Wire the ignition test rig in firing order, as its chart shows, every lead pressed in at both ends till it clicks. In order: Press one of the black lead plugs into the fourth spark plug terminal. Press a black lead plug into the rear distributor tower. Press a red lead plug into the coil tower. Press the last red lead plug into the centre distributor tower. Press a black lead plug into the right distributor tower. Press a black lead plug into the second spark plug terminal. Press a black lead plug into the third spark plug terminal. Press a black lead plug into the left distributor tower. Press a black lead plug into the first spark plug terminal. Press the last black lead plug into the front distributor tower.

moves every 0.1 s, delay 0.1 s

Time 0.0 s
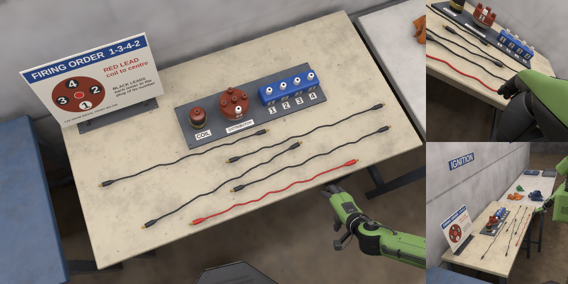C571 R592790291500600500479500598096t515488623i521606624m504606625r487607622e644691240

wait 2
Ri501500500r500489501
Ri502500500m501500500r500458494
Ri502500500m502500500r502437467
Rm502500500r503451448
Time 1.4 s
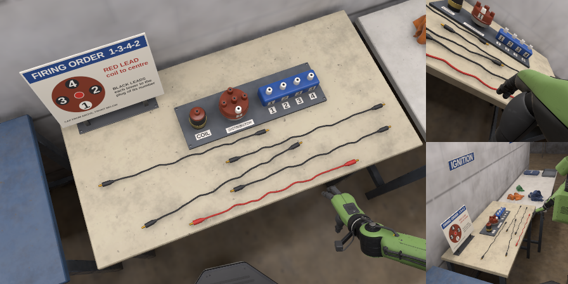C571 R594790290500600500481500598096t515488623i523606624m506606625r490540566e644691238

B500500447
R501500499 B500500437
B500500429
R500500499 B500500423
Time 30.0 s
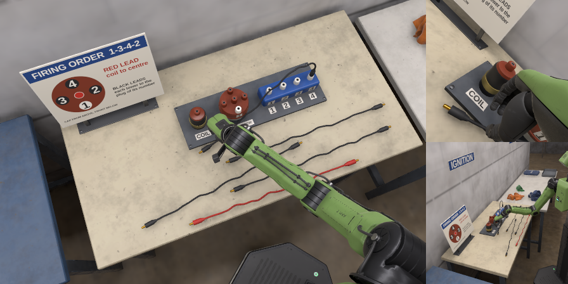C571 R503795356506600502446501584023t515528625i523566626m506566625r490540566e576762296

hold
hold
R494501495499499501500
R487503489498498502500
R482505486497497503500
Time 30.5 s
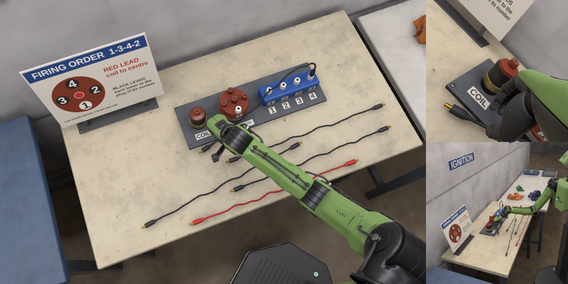C571 R503796355505600501446502584023t515528625i523566626m506566625r490540566e575762295

R481508485497498503500
R484512488498498503500
R489514491498498502500
R494514495499499501500
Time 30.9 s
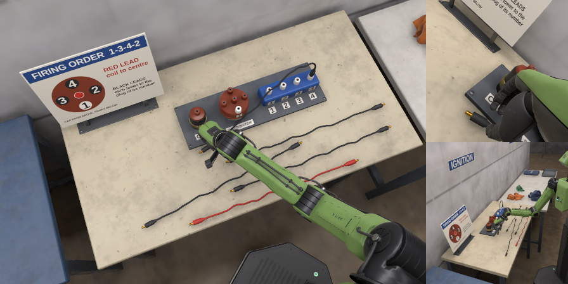C571 R495800350501600498443503582023t515528625i523566626m506566625r490540566e570762292

R498512497
R501508496500500501500
R504504493
R507503491
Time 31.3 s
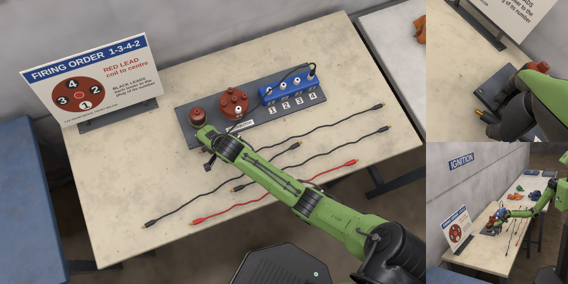C571 R494804348500600497442503582023t515528625i523566626m506566625r490540566e570763290

R506503491
R503505495500500501500
R501507498
R501508500
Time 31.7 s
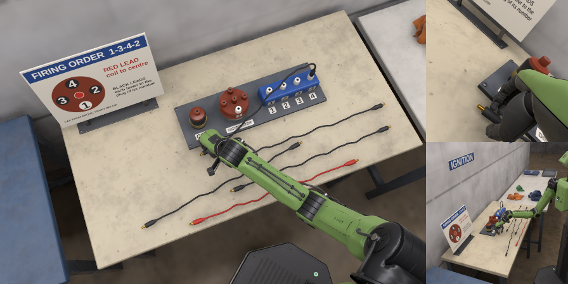C571 R496806345499600496442502582023t515528625i523566626m506566625r490540566e573765288

R501508499
hold
hold
Rm500502501
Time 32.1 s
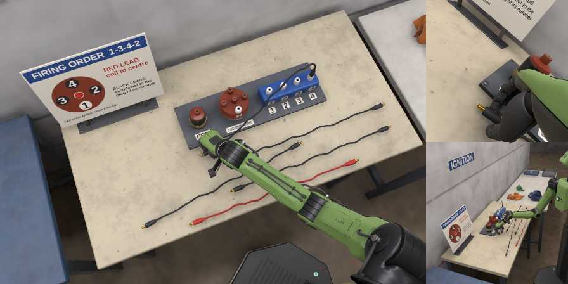C571 R496807345498600497442501581023t515528625i523566626m506565625r490540566e574765288

hold
R501507499t500505500i500495500m500498502
Rt500506500i500494500m500497501
Rt500506500i500493500m500496501
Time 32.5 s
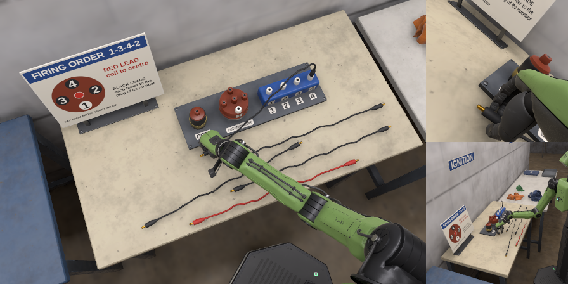C571 R496807345497600498442500581019t515530625i523564626m507564625r490540566e574765288

Rt500505500i500495500m500494500
Rt500502499i500497499m499499499
Rt502516494i499491496m499495497r500500499
Rt503528488i498485494m499491495r500500497
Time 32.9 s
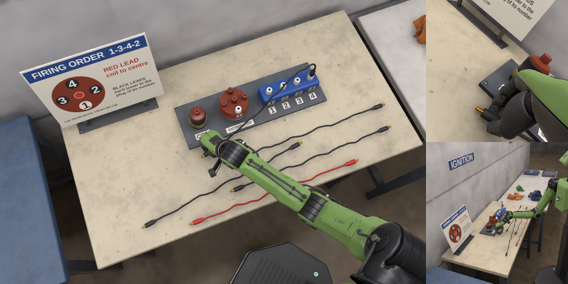C571 R496807345498600498442501581012t515533625i524560626m506560625r490540566e574765288

Rt504532485i497483493m499489495
Rt505536482i496481492m499487494r500500497
Rr500500497
R500505500t505534483r500500497
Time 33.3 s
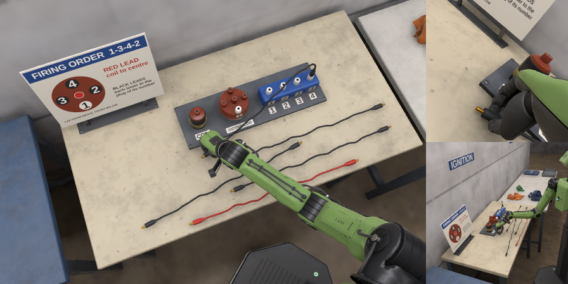C571 R496807345498600497442501582009t514535624i524560625m506559624r490540562e574765287

R500503500t505532484r500500497
R501492501503498501500t505530486i497482493m500488495r500501497
R503480503507495503500t505529487i497483493m500489495
R505469505513490504500t504528488r500501498
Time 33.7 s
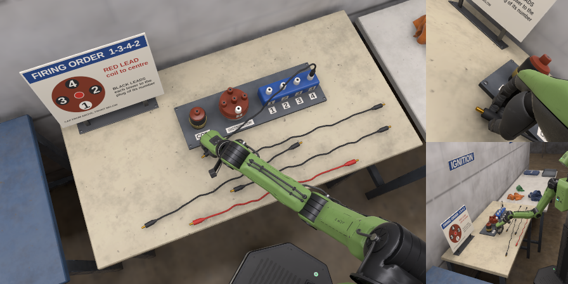C571 R496805345497600500441499580009t514536624i523560626m506560625r490541558e574765287

R507466506518487504500t504526488i498484493m499490495r500501498
R510469508521485503500t504525489i499484494
R510473510523484502500m499490496r500501499
R510477511524483500500r500501499
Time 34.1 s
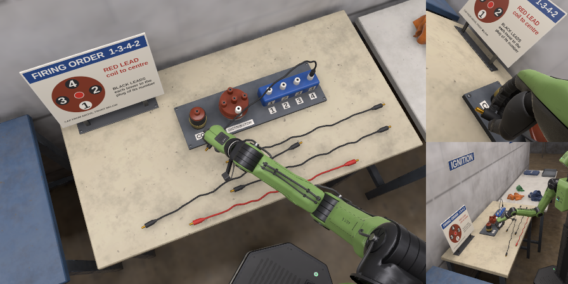C571 R499792349490597524428477565009t514536624i524559625m506560624r490542556e584767287

R510479511525483499500i496485494
R511481511525484498500
R511483512525485497500t505523490m500490495
R511485513525485496500t505523491
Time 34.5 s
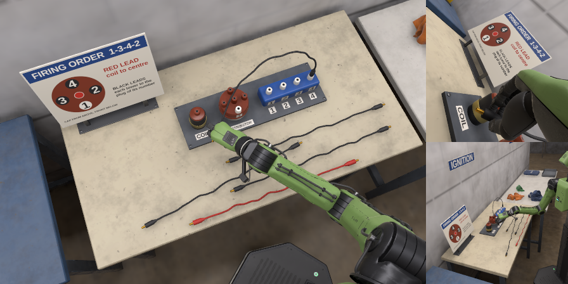C571 R503783355483583553415461535009t514536624i524559625m506560625r490543555e596766289

R511486514525486495500
R511487515525487494500t505521492i498486495m499492497
R511488516525487493500t504517494i498489496m499494498
R511489516526488492500
